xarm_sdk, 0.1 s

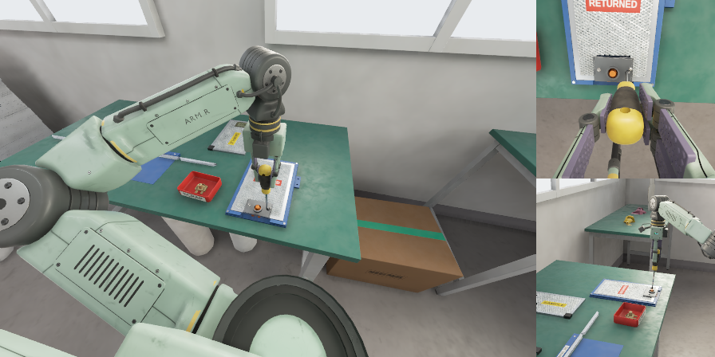R 553 100 187, 0 0 -100, 2 -100 0, 31. Base. Head 13 47. Camera 234 18 530, 67 16 -73, 23 -97 0
arm.set_servo_cartesian([553.1, 100.2, 187.0, -180.0, 0.1, 1.2])
arm.set_gripper_position(219)
base.move(0.0, 0.0, 0.0)
head.move(13.3, 46.9)

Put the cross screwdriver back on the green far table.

arm.set_servo_cartesian([553.1, 98.0, 190.1, -180.0, 0.0, 18.7])
arm.set_gripper_position(154)
base.move(-0.1, 0.0, 0.0)
